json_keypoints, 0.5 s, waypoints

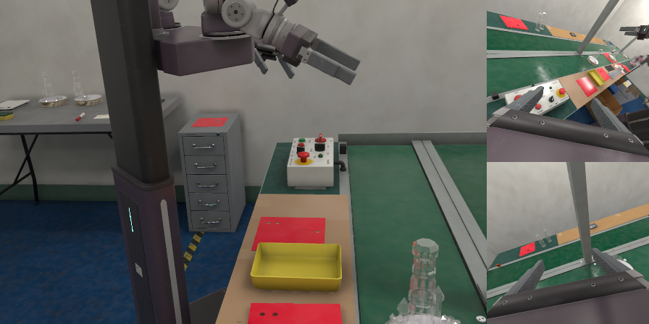R 101 -580 466, 56 -67 -48, -78 -62 -4, 110. L 427 67 340, -18 -81 -56, -96 1 28, 110. Camera -670 -1304 661, 53 78 -35, 81 -58 -6
{"right": {"points": [33.9, -498.9, 523.7, 152.0, -538.9, 468.2, 50.6, -620.1, 463.1]}, "left": {"points": [448.5, 164.6, 407.5, 365.1, 68.2, 358.8, 489.7, 66.7, 321.9]}}

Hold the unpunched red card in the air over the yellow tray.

{"right": {"points": [28.4, -499.0, 503.7, 134.2, -503.9, 431.5, 99.2, -586.2, 441.9]}, "left": {"points": [396.9, 133.0, 375.7, 330.0, 27.0, 349.6, 404.7, 28.8, 301.8]}}
